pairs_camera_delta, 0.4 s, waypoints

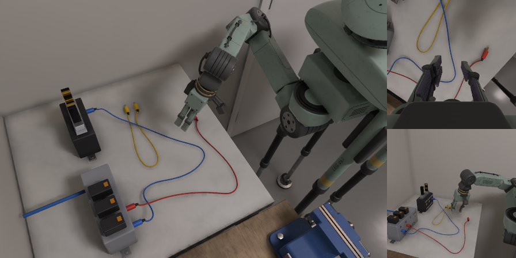R -21 -32 954, -36 54 76, 49 -58 65, 44. Base. Camera 877, 7 -58 -81

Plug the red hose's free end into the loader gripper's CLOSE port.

position x=+37 y=-62 z=+66 rotation rx=-1.5 ry=+16.6 rz=+11.5 | base forward=+0 left=+0 turn_left=+0.0
